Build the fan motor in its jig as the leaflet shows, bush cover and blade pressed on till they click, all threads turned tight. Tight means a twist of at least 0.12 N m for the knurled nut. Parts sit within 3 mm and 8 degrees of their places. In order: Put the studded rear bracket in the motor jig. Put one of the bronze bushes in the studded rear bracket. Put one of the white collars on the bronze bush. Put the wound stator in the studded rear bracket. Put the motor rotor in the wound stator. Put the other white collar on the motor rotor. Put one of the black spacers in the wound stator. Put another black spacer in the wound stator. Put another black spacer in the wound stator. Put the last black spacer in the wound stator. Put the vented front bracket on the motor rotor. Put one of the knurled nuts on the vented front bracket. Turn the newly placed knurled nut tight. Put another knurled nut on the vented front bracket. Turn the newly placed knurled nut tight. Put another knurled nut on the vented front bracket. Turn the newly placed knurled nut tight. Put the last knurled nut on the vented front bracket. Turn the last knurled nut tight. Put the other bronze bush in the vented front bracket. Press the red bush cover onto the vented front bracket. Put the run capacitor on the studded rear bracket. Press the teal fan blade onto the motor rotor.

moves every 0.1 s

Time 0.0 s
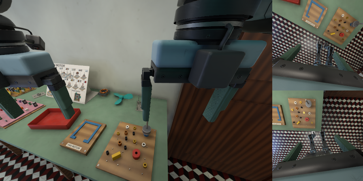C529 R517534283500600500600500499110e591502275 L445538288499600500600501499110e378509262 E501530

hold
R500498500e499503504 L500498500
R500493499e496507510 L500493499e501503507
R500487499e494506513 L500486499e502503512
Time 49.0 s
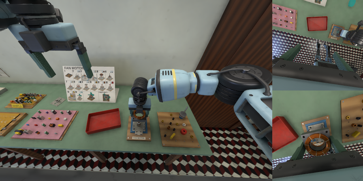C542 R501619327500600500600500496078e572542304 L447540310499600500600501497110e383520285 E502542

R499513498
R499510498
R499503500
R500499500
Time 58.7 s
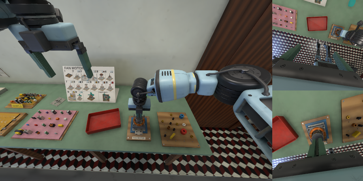C542 R501620327500600500600500497008e572542305 L447540310499600500600501497110e383520285 E502542

hold
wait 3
R501505501
R501510501500500501500
R501510500
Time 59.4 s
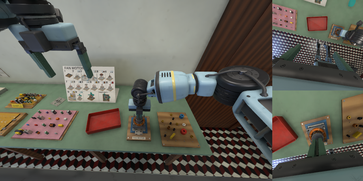C542 R501622327500600500600500497008e572544305 L447540310499600500600501497110e383520285 E502542

R501505500
R500504500
R500505500
hold
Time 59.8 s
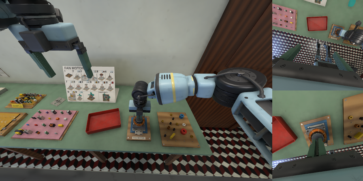C542 R502624327499600500600501496008e572545305 L447540310499600500600501497110e383520285 E502542

hold
hold
hold
R500500499
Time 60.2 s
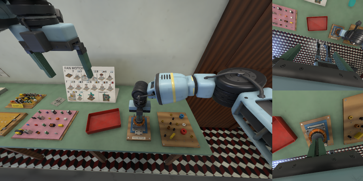C542 R502624327499600500600501496008e572545305 L447540310499600500600501497110e383520285 E502542

R500498499
R499496500499500501500
R499495500498500501500
R500497500
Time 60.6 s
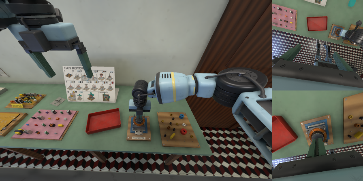C542 R501623327499600498600501497008e572545305 L447540310499600500600501497110e383520285 E502542

hold
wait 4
R500500500
hold
hold
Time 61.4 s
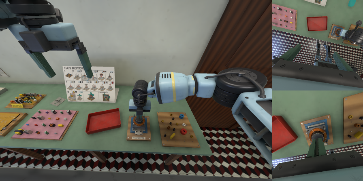C542 R501623327499600498600501497008e572545305 L447540310499600500600501497110e383520285 E502542

hold
R500500500
R500501500499500500500
R500504500
R500505500
R500503499
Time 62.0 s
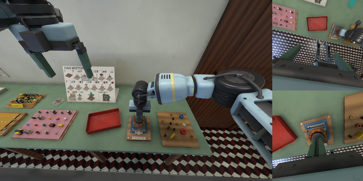C542 R501625327499600497600501496008e572546305 L447540310499600500600501497110e383520285 E502542

hold
hold
hold
R500501500
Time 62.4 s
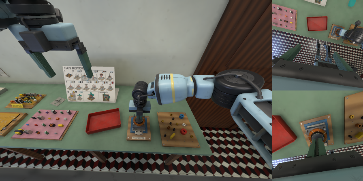C542 R501625327499600497600501497008e572547305 L447540310499600500600501497110e383520285 E502542

R500503500
R500504500
R500505500
R500507500
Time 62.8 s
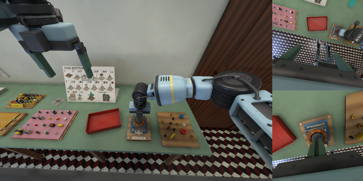C542 R501628327499600497600501497008e572548305 L447540310499600500600501497110e383520285 E502542

R500508500
R500506500
R500504500
hold
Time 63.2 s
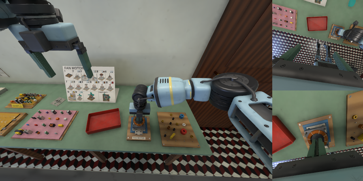C542 R501630327499600497600501497008e571550305 L447540310499600500600501497110e383520285 E502542

hold
hold
R500502500500500500508
hold
hold
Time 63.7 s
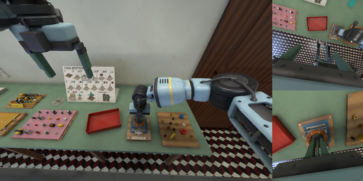C542 R501630327499600498600501497016e571550305 L447540310499600500600501497110e383520285 E502542

hold
R500493499
R500482500
R500469501e504479499
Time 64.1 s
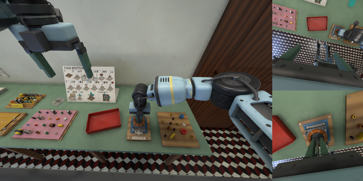C542 R501627327499600498600501496016e572548305 L447540310499600500600501497110e383520285 E502542

R500459500
R506454500500503500500
R517454500500509500500
R531463500500517500512
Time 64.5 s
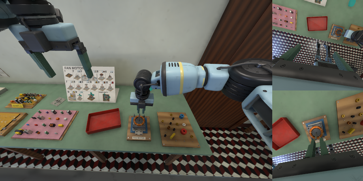C542 R505608327498600498600501490016e578536303 L447540310499600500600501497110e384520285 E502542

R545477501500524500500
R553492501500528499500e544489483
R555502501500530499500e543494481
R553508500500530499500e541501480
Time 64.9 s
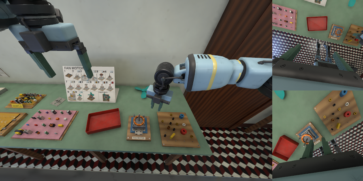C542 R526602327498600499587501451028e596531296 L447540310499600500600501497110e383520285 E502542

R553514500500530499500e539506479
R552518501500529499500e536507478
R551522501500528499500e533509478
R550525500500527499500e530512478
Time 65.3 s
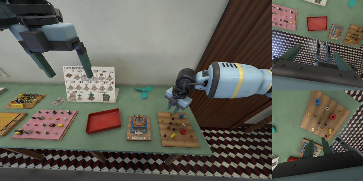C542 R550610328499600500557501418028e612534286 L447540310499600500600501497110e383520285 E502542

R548528500500526499500e526513479
R545531500500524499500
R542536500500523499500
R536539500500520499500
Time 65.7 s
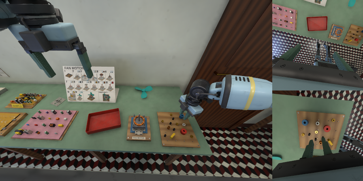C542 R570624328499600500523500403028e622542278 L447540310499600500600501497110e383520285 E502542

R528540501500515499500
R518535500500509500500
R508525500501505500500
R503514500
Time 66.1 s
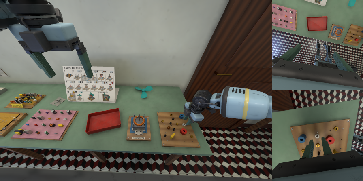C542 R579639328500600500506500400028e624549276 L447540310499600500600501497110e383520285 E502542

R500507500e498500502
R500503500
hold
hold
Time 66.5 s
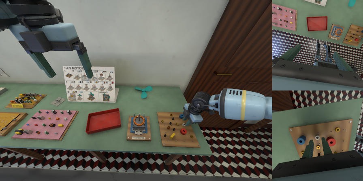C542 R579641328500600500506500400028e624549277 L447540310499600500600501497110e383520285 E502542

hold
R500511500
R500520501
R500519500
R500510501
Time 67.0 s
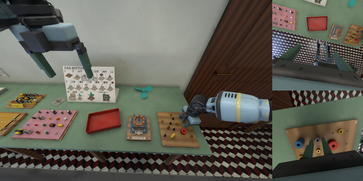C542 R579647329500600500506500400028e622552278 L447540310499600500600501497110e383520285 E502542

R500506500
R500504499
hold
hold
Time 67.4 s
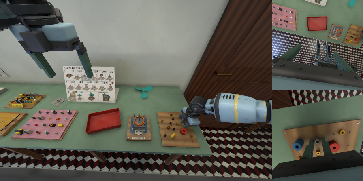C542 R579649329500600500506500400028e622553279 L447540310499600500600501497110e383520285 E502542

R500500500500500500485
hold
hold
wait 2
R500500501500500500495
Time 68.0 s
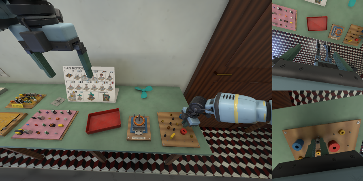C542 R579649329500600500506500400016e622553279 L447540310499600500600501497110e383520285 E502542

hold
R500500500
hold
R500499500
R500496500
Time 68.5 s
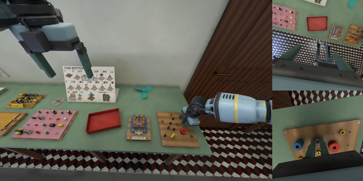C542 R579648329500600500506500400016e622553279 L447540310499600500600501497110e383520285 E502542

R498489500
R488477500499497500500
R475466500499493500500
R463462500500490500500e489480512
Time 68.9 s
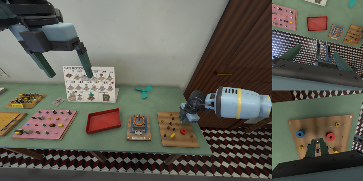C542 R571637329500600500513500401016e621549279 L447540310499600500600501497110e383520285 E502542

R456465499500489500500e483481517
R452469499500488500500e478484520
R450471500500487500500
R449472500500487500500
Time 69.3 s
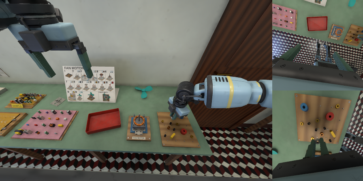C542 R550623328500600500532500405016e612541287 L447539310499600500600501497110e383520285 E502542

R449474499499487500500
R448476500500487500500
R447477500500487501500e462488519
R446479499500486501500
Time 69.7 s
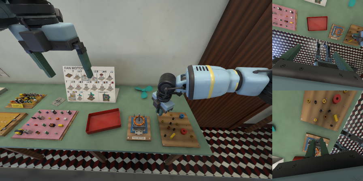C542 R527612327500600500550500413016e597536296 L447540310499600500600501497110e383520285 E502542

R445482500500486500500
R447488499500487500500
R452493499500488501500
R466501500500491500500
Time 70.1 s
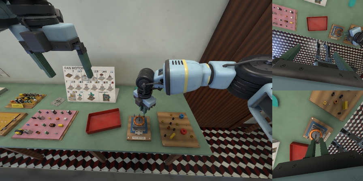C542 R505608327500600500566500425016e578535303 L447540310499600500600501497110e384520285 E502542

R480507500500495500500
R492507500
R499504500500499501500
hold
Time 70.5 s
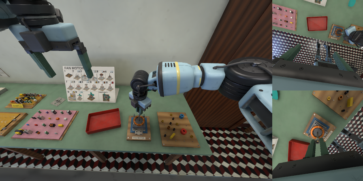C542 R501610327500600499568500427016e573537304 L447540310499600500600501497110e383520285 E502542

R500501500
hold
hold
R501503500
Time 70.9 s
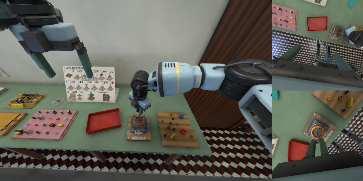C542 R501611327500600500568500427016e573537304 L447540310499600500600501497110e383520285 E502542

R501505500
R500505500
R500505500
R500506499
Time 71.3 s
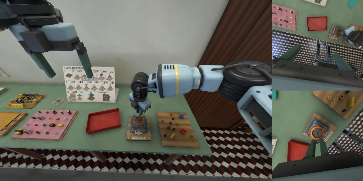C542 R501613327500600500568500427016e573539304 L447540310499600500600501497110e383520285 E502542

R500506499
R500504500501500500500
hold
hold
hold
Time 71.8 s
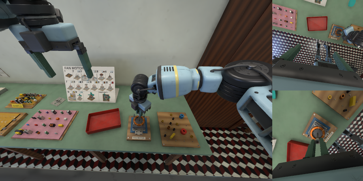C542 R501615327500600500568500427016e573539304 L447540310499600500600501497110e383520285 E502542

R500511500e497502501
R500523500
R500528500
R500526501
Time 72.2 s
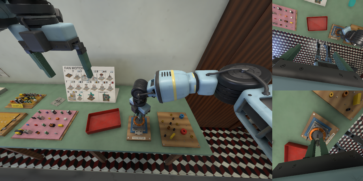C542 R501622327500600500568500427016e572543305 L447540310499600500600501497110e383520285 E502542

R500526500
R500525499
R501517500
R501508500
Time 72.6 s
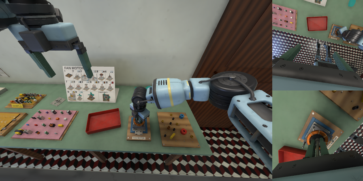C542 R501632326500600500568500427016e570549305 L447540310499600500600501497110e383520285 E502542

hold
hold
R500500500500500500510
R500500500500500500506
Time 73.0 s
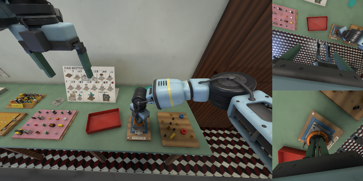C542 R502633327500600500568501427020e570549305 L447540310499600500600501497110e383520285 E502542

hold
hold
R500498500
R500485500
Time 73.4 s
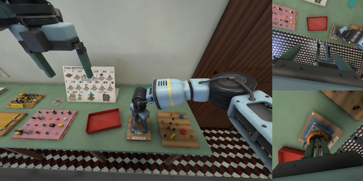C542 R502632327500600500568501427022e570549305 L447540310499600500600501497110e383520285 E502542

R500470500
R500458501
R502454499499499500500
R516465493499494499500
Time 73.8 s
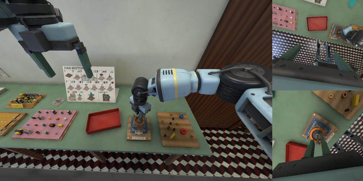C542 R502616327500600500569501427022e573540304 L447540310499600500600501497110e383520285 E502542

R531483487500488499500e533484491
R540502483500485500500e539494489
R542516482499484500500e540504488
R542525482499485500500e539510487
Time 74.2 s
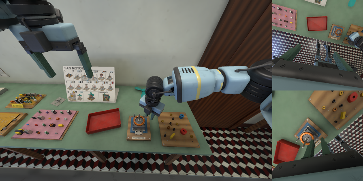C542 R518615320500600500582500443022e589537300 L447540310499600500600501497110e383520286 E502542

R540528483500485500500e535512486
R537530484500486500500e531513486
R535532485499487500500
R530534487499489499500
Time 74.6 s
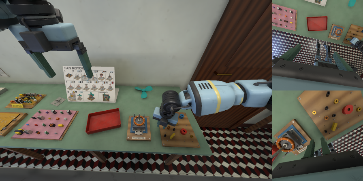C542 R535628313500600500593500462022e603543294 L447540310499600500600501497110e383520285 E502542

R523531491500491500500
R515525494500494500500
R507518497
R502510499
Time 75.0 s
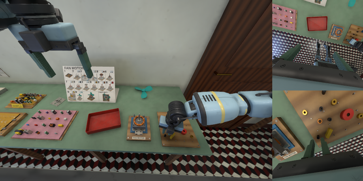C542 R542639310500600500596500471022e608549291 L447540310499600500600501497110e383520285 E502542

R500504500
hold
R500500500
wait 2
R500508499
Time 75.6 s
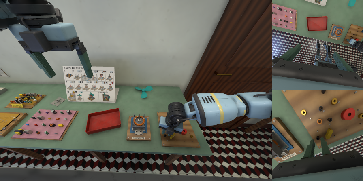C542 R542641310500600500596500471022e608549291 L447540310499600500600501497110e383520285 E502542

R501515498
R501514499
R501509500
R500506500
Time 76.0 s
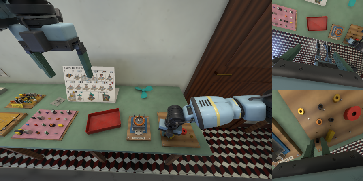C542 R542646310500600500596500471022e607553291 L447540310499600500600501497110e383520285 E502542

R500504500
hold
hold
R499500500500499500486
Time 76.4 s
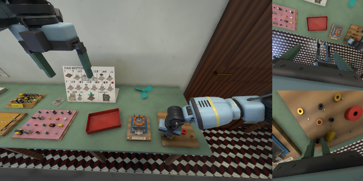C542 R542647310500600500596500471022e607553291 L447540310499600500600501497110e383520285 E502542

hold
R500500500500500500500
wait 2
R500500499500500500497
R500500500500500500497
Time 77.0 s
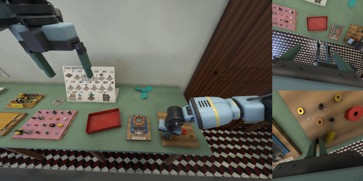C542 R542647310500600500596500472011e607553291 L447540310499600500600501497110e383520285 E502542

R500500500500500500497
R500500500500500500497
R500499500500500500497
R500496500500500500497e499494501
R498489501500500500497
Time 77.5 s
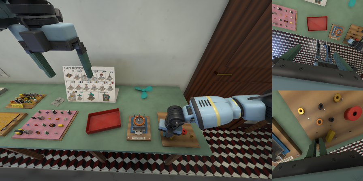C542 R542646310500600500596500472011e607552291 L447540310499600500600501497110e383520285 E502542

R491475507500498500497
R483463514500496500497
R474460521500494500497
R467462526500493500497
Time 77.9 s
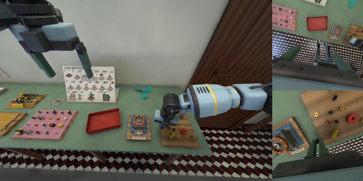C542 R533630317500600500598500479011e602545294 L447540310499600500600501497110e383520285 E502542

R462466529500492500497
R460470531500491500497
R460478530500491500497
R463487529500491500497e459497513
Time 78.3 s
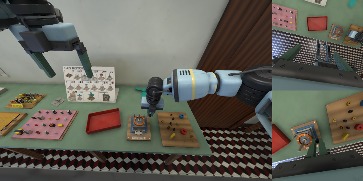C542 R516618330500600500600500492011e587541301 L447540310499600500600501497110e383520285 E502542

R473499521500494500497
R485507512500497500497
R495508505500498500497
R499505502501499500497
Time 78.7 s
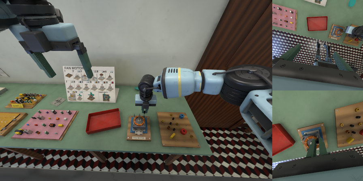C542 R510620335500600500600500497011e577542304 L447540310499600500600501497110e383520285 E502542

R500502500501500500497
R500501499500500500497
R500500500500500500497
R500500500500500500497
R500500500500500500497
R500502500500500500497
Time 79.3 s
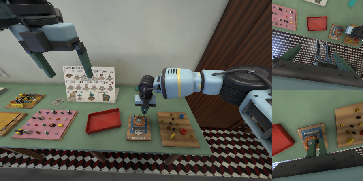C542 R510621335500600500600500497011e577543304 L447540310499600500600501497110e383520285 E502542

R500505500500501501497
R500506500500501500497
R501505500500500500497
R500505500500500500497
